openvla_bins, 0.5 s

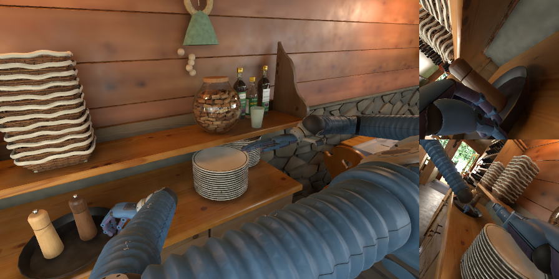R 249 105 831, -36 91 18, -93 -34 -13, 31, tips 62 120 84, 27 161 111, 4 173 117, -18 163 112. L -334 325 733, -47 81 34, 88 44 17, 4, tips 15 -30 145, 22 -48 142, 5 -50 142, -11 -52 137. Camera 1558, -4 -92 -39

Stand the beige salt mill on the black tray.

128 128 128 128 128 128 69 128 128 128 128 128 128 128 128 128 128 128 128 127 124 136 129 133 130 0 127 120 126 128 131 127 128 131 126 128 128 128
